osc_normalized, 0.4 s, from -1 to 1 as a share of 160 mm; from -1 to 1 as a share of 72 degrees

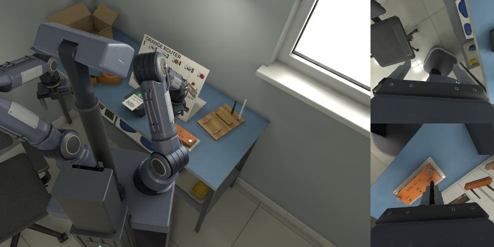R 398 -184 86, 1 0 -100, 93 37 0, 9. L 279 300 213, 0 0 -100, 41 -91 0, 110. Base. Camera -443 -239 1119, 62 0 -79, 11 -99 8

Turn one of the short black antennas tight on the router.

[-0.002, -0.001, 0.000, 0.001, 0.000, -0.705, 0.89, 0.000, 0.000, 0.000, 0.000, 0.000, 0.000, -1.00, 0.000, 0.000, 0.000]
